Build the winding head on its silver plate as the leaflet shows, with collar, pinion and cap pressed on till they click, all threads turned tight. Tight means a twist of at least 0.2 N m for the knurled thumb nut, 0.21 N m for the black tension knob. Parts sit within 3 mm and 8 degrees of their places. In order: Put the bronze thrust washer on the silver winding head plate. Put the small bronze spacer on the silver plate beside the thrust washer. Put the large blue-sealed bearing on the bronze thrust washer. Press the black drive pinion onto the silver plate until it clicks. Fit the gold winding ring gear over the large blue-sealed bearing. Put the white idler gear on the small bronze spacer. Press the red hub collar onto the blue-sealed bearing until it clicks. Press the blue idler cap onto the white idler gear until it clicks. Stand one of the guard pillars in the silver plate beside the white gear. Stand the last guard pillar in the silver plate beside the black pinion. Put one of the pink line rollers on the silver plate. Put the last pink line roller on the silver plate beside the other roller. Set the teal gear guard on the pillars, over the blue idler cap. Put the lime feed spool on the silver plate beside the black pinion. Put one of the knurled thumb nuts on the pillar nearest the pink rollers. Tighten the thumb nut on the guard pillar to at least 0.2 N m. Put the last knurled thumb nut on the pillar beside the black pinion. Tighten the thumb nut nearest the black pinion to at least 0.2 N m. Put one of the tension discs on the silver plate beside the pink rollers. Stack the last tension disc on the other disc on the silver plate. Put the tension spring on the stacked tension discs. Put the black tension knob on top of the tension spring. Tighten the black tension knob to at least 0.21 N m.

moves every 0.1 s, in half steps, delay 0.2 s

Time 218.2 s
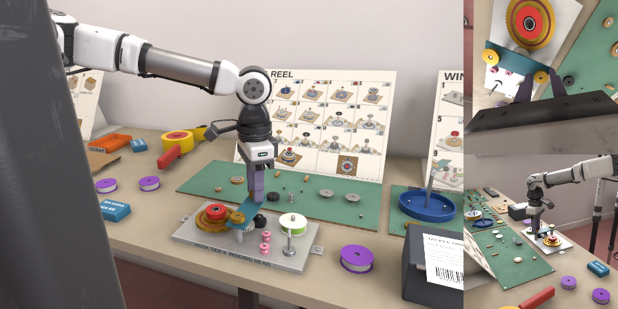C522 R503589407499600500480499598033e418504402

hold
R500500500500450500500
R500500500500400498500
R500500500500374498500
R500500500500374500500
R502500500500374500500
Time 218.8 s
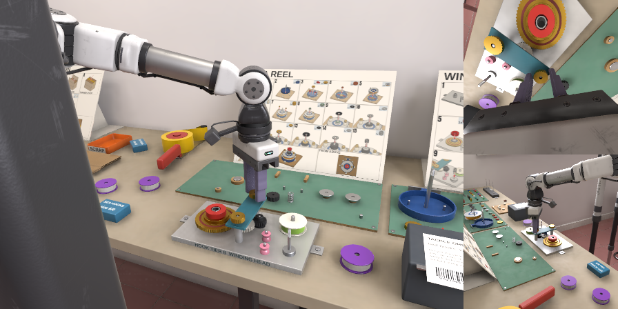C522 R503589407499600500440499580033e418503402

R502500500500374500500
R500500498498374500500
R500500500498374500500
R500502500500374500500
